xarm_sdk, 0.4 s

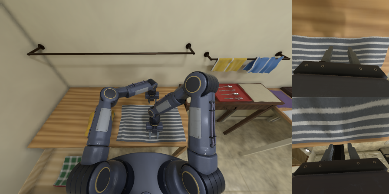R 299 -57 876, -38 0 -93, 0 -100 0, 44. L 597 -59 904, 7 -8 -99, -6 -100 7, 45. Base. Head 0 49. Camera 52 0 1597, 66 0 -75, 0 -100 0
right.set_servo_cartesian([299.2, -56.6, 875.9, -179.8, 22.2, 0.3])
right.set_gripper_position(337)
left.set_servo_cartesian([597.0, -58.8, 904.5, 175.8, -4.2, -2.9])
left.set_gripper_position(346)
base.move(0.0, 0.0, 0.0)
head.move(0.0, 48.8)

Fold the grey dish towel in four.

right.set_servo_cartesian([299.2, -56.3, 876.2, -179.9, 22.2, 0.3])
left.set_servo_cartesian([601.1, -49.2, 902.3, 180.2, -5.1, -0.2])
base.move(0.2, -0.1, 0.0)
head.move(-0.1, 48.7)
